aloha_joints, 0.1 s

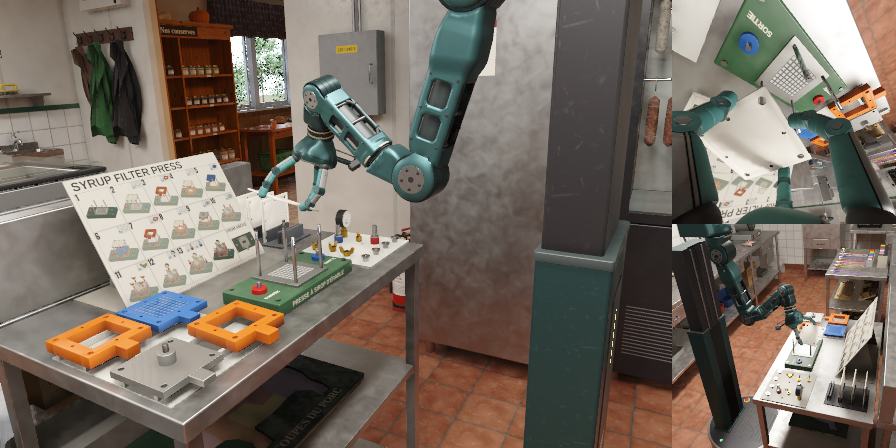R joints -1 10 124 -21 -112 -109, 451 21 169, 20 35 -92, -27 92 29, 93, tips 0 -67 152, 12 7 150, -72 41 151. Torso joints 831. Base. Camera -231 902 435, 53 -80 -27, -84 -54 -4
[-0.016, 0.172, 2.157, -0.359, -1.960, -1.901, 0.63, 0.000, -0.067, 0.152, 0.012, 0.007, 0.150, -0.072, 0.041, 0.151, 0.831, 0.000, 0.000, 0.000]

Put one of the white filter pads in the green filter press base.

[-0.270, 0.131, 2.157, -0.618, -1.955, -2.061, 0.53, -0.001, -0.045, 0.153, 0.004, 0.011, 0.148, -0.049, 0.018, 0.156, 0.831, 0.000, 0.000, 0.000]
